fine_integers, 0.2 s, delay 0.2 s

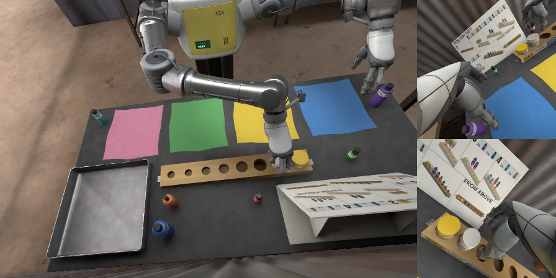R 694 168 117, 0 0 -100, 100 4 0, 66, tips 12 10 134, 26 92 135, 7 92 135, -11 44 71. L 475 481 196, 0 0 -100, -100 0 0, 102, tips 9 8 134, 26 -110 136, 6 -111 135, -11 -43 72. Base. Camera 964 -6 759, -50 -7 -86, 7 99 -12
69397,16833,11706,21689,22674,-2,6609,1187,958,13389,2596,9166,13539,685,9206,13503,-1060,4369,7144,47497,48135,19562,22194,-22200,6,10215,906,783,13363,2577,-10989,13556,650,-11115,13528,-1061,-4338,7166,0,0,0

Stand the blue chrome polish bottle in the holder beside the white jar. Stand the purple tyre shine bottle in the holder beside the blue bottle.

72461,9173,13825,21699,22681,-36,6664,1171,971,13389,2593,9186,13539,681,9213,13498,-1060,4344,7078,47230,51557,19033,22387,-21987,7,9117,1009,208,13399,2576,-10421,13545,648,-10483,13528,-1062,-4338,7061,4,15,0
